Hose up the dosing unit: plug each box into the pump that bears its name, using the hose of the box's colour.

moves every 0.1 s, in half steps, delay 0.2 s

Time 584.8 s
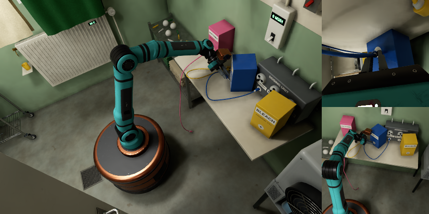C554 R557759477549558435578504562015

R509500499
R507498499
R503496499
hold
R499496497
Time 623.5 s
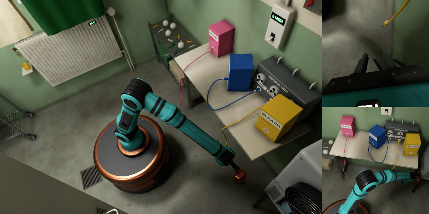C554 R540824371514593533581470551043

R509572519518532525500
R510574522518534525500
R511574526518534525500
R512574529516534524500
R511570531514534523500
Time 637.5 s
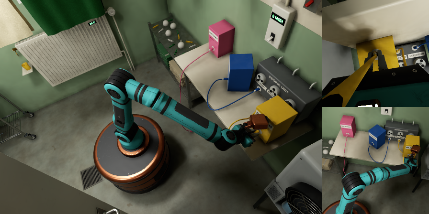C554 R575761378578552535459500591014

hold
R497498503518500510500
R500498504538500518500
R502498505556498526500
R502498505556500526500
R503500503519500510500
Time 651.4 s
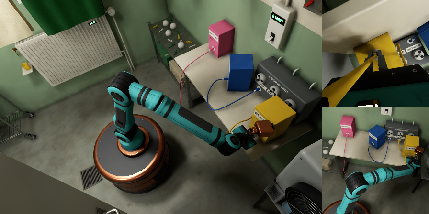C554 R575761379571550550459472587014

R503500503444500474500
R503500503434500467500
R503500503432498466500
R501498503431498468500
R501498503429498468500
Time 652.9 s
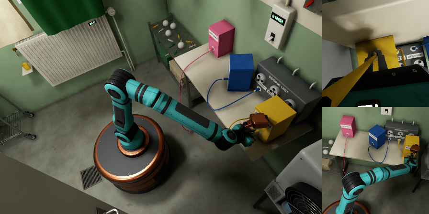C554 R576761379577552536457500590014

hold
hold
R496498500500500500528
hold
hold
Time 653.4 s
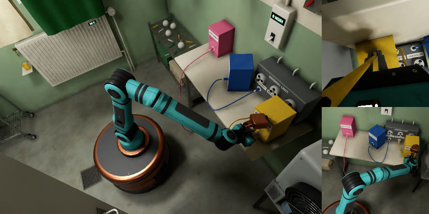C554 R576761379577552536457500590019

hold
R499496502
R496482500
R490466498501502498500
R487456495504510495500
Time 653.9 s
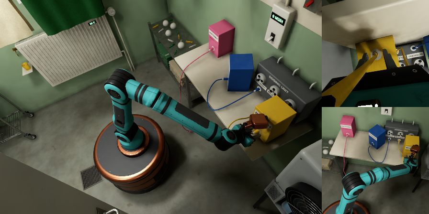C554 R575761378577552536457500590042

R487456490506522492500
R488464488507532488500
R488474486507538488500
R488480486509540489500
R488482486508540491500
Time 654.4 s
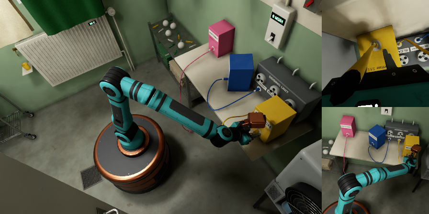C554 R574754377584547528470498595042

R488470488508536486500
R490448493505530483500
R491422501501518477500
R495396507497508472500
R498388510495500470500
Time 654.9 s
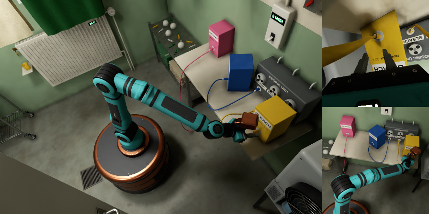C554 R573747374593536507495494600042

R497390512495496472500
R497400512496496474500
R496410509496496479500
R496428509496496483500
R497444507497496486500
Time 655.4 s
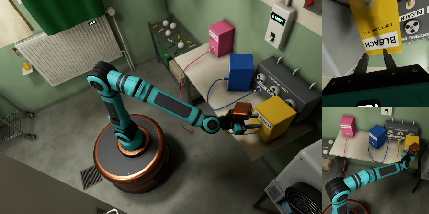C554 R573725376599515506494497600042

R495462507
R497476503
R495486502498500499500
R495490502
R495494502499500502500
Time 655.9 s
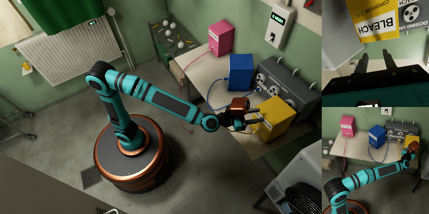C554 R573716377600506508492499600042

hold
hold
R508494512499498502500
R524492521500496500500
R539488532501494498500
R547486537500494496500
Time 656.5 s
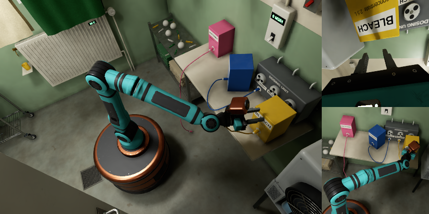C554 R573715377600505508492500600042

R551486539501494494500
R550486536501494494500
R544488534501494494500
R536488528501496494500
R521492518
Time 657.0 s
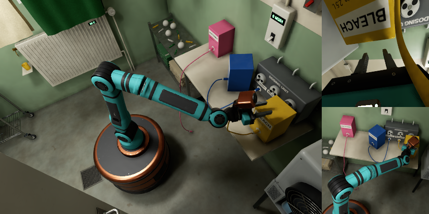C554 R583713384599501512488500599042

R509492510
hold
hold
hold
hold
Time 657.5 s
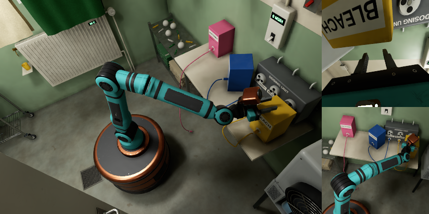C554 R588711388599498513487500599042

hold
hold
hold
hold
hold
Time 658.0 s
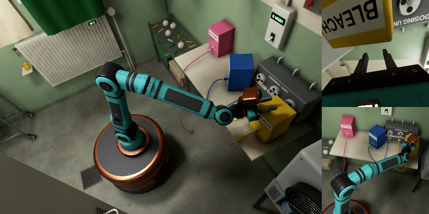C554 R588711388599498514486500599042

hold
hold
hold
hold
hold
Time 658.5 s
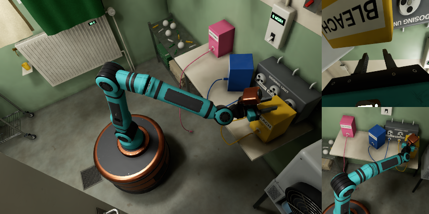C554 R588711388599498514486500599042

hold
R503498488500496500493
R511498474500492500484
R519498456500488500500
R523498447500486500488
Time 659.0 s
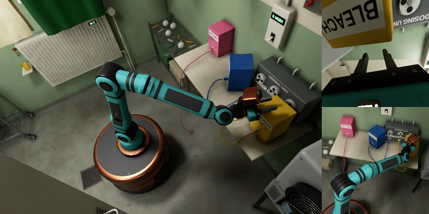C554 R589711388599498514486500599035

R522496438499482502500
R521500435498478504494
R516502437497474507500
R509508443495472511500
R501510451495474511500
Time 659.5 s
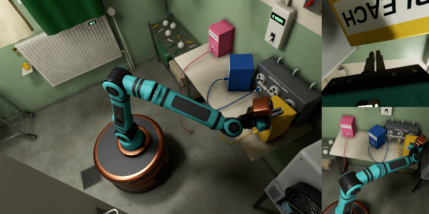C554 R594711376597500526474500597007

R498508460495476511500
R496504474497484507500
R498500490498492504503
R498498499499498502503
hold
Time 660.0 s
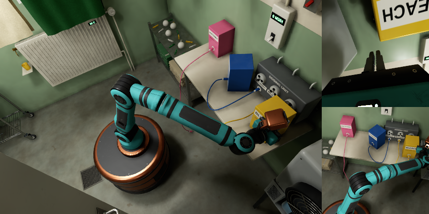C554 R595714365590508543457500590007

R497496501500500500497
hold
hold
R500514504497500501500
R505534504497500503500
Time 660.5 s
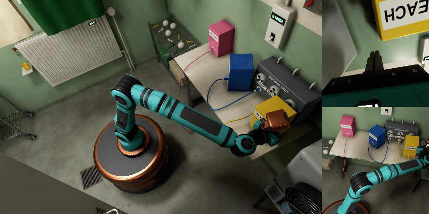C554 R595714364589509544456500590002

R508556506498500506500
R513570505497500507500
R514584508496500509500
R516594509493500510500
R518594510493500512500
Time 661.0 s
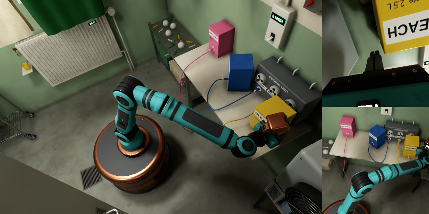C554 R597723365589512544456500590002

R519586512493500510500
R519576512495500511500
R517568512496500509500
R513554510497500507500
R509542510498498506500
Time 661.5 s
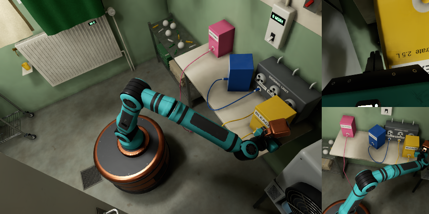C554 R601743367588521543456500590002

R497526523498490504500
R484510537497480501500
R474498552498476499500
R469496563500478500500
R467494573500484500500
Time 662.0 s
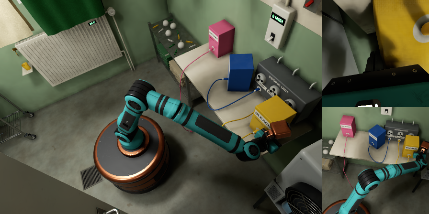C554 R602752370585525547452500588001

R465494576
R464494574
R463494571
R465494572
R466496575
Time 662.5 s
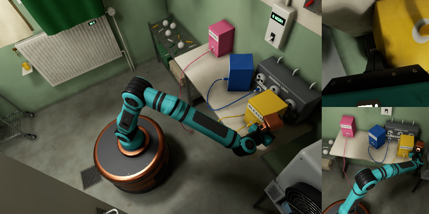C554 R596752383580526554444500583000

R468498575
R466498570
R471496562
R476496551
R477496523
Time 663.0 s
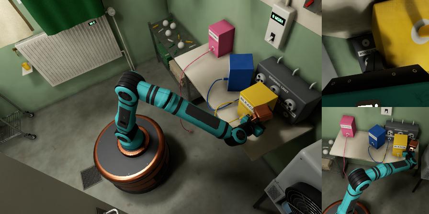C554 R590752396580525554444500583001

R474496500
R466496479
R457494464
R446496453
R441498449
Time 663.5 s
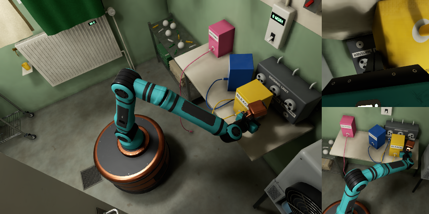C554 R585752400580526555443500582002

R442496452
R445496455
R455498463
R464498472
R475498483
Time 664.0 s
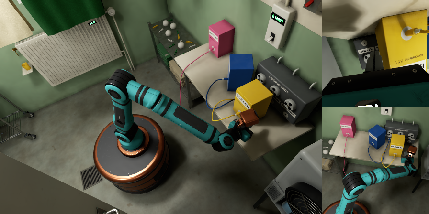C554 R573752389579525555443500582002

R484498491
hold
R496496498
hold
hold
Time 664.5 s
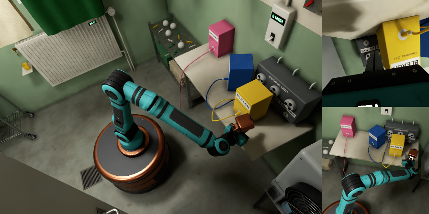C554 R568752384579525555443500582002

hold
R485492511495504507508
R472484521492508514516
R457474534486512522500
R451472542483514525524
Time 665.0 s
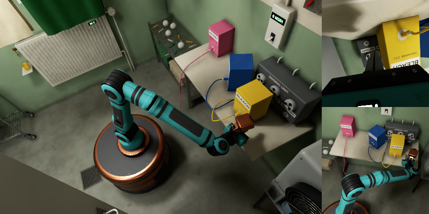C554 R567752385579528554444500583002

R450478555483516525500
R455484565486518522513
R466490570490516518500
R476496566492514514503
R484498558496512509500
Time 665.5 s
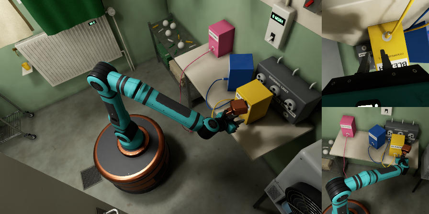C554 R557748396578547541453500589030

R488500549497508507500
R490498533498506504500
hold
hold
hold
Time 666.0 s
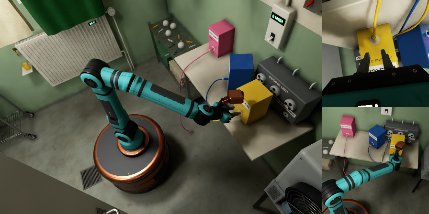C554 R554748406578553534460500592033

R506518507
R513538510
R518554514
R519554512
R514546513500498500500
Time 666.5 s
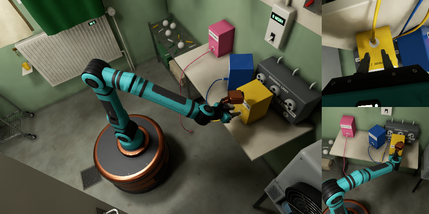C554 R556752408578553534460500592033

R513534510
R508520508
hold
hold
R497496501500500500467
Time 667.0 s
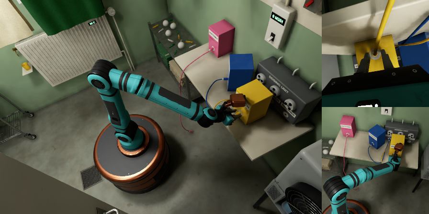C554 R559761410577553534460500591033

hold
hold
hold
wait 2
R500498504524500510500
R502500505548500520500
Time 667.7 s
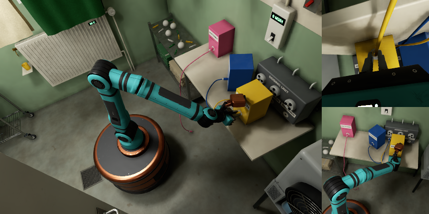C554 R559761409578553534460500592014

R505500504566500528500
R505500504563500527500
R505500504522500509500
R505500504476500490500
R505500504443500476500
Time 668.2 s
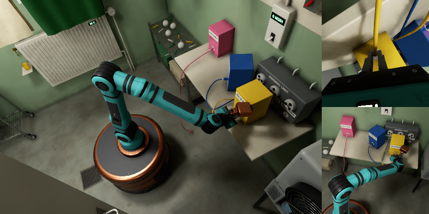C554 R559761410570549551462465586014

R502498505432500471500
R502498505430498470500
R500498504430498470500
R500498504436496473500
R500498504443496476500
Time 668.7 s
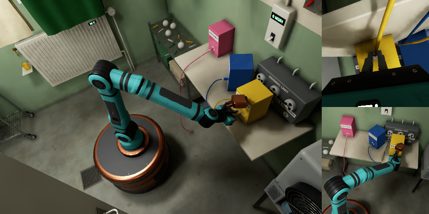C554 R560761410578553532461501592014

R500498504456496481500
R500498504487496495500
R500498504518496508500
R500498504542496518500
R501498503557498524500
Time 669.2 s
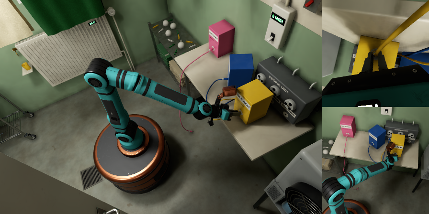C554 R560761410586549513464541584014

R501498503564500527500
R503500503570500530500
R503500503570500530500
R503500503572500531500
R503500503557500524500
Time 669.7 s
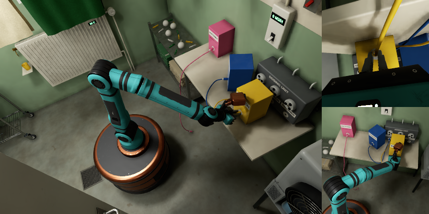C554 R560761410577553535460497592014

R503500503515500506500
R503500503469500487500
R503500503439500474500
R502500505430498470500
R502498505430498470500
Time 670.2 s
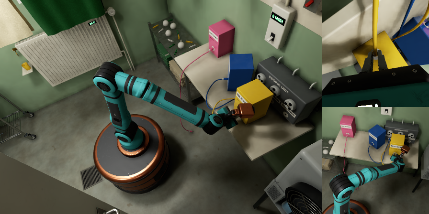C554 R560761410571550549462469587014

R500498504432496471500
R500498504437496473500
R500498504445496476500
R500498504461498484500
R500498504494498498500
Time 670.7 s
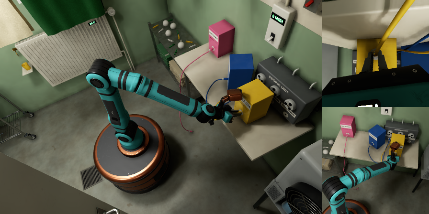C554 R561761410583551521462525589014

R500498504524496510500
R498498504546496520500
R496498500559498525500
R494498499555500524500
R494498499537500516500
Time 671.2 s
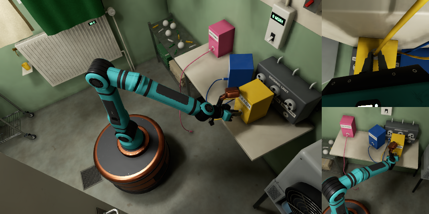C554 R561761410583551521461527588014

hold
hold
hold
R496498500500498500519
hold
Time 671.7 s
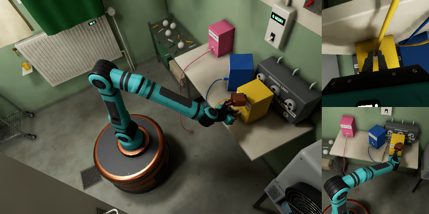C554 R561761410578553534460500592014

hold
hold
R497496501
R488486497
R475472492
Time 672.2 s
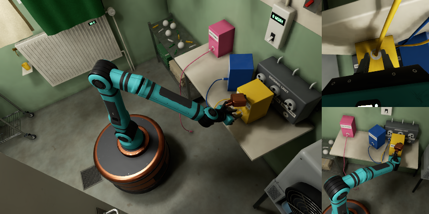C554 R560761410578553534460500591033

R462458486499502502500
R453448482498502506500
R450442479496504509500
R448440478495506511500
R450444479495508513500
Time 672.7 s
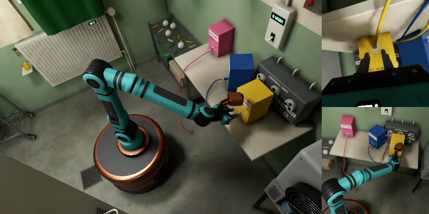C554 R554754407577555533460500592033

R455448483495508513500
R463456484495506511500
R471464487496504509500
R480476491
R486484496497502503500
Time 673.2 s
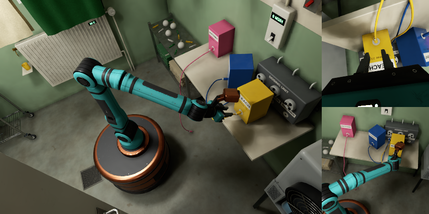C554 R545743403573562528465500594033

hold
R496496500
hold
hold
hold
B497500501
